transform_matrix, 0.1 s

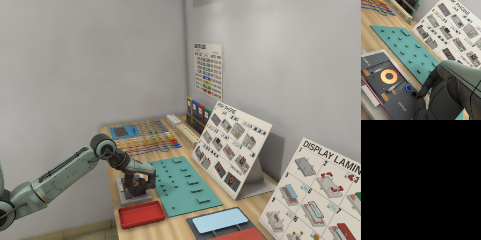R 435 247 27, 2 1 -100, 82 57 2, 0, tips 23 44 129, 24 68 131, 8 53 82, -13 49 73. Camera 619 -724 603, -3 96 -29, 100 1 -5
matrix: -0.571 0.821 0.019 0.435 0.821 0.571 0.011 0.247 -0.002 0.022 -1.000 0.027; gripper: 0.000; thumb: 0.023 0.044 0.129; index: 0.024 0.068 0.131; middle: 0.008 0.053 0.082; ring: -0.013 0.049 0.073

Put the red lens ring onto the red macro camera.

matrix: -0.571 0.821 0.018 0.435 0.821 0.571 0.009 0.247 -0.002 0.020 -1.000 0.025; thumb: 0.023 0.046 0.128; index: 0.025 0.066 0.130; ring: -0.013 0.049 0.074
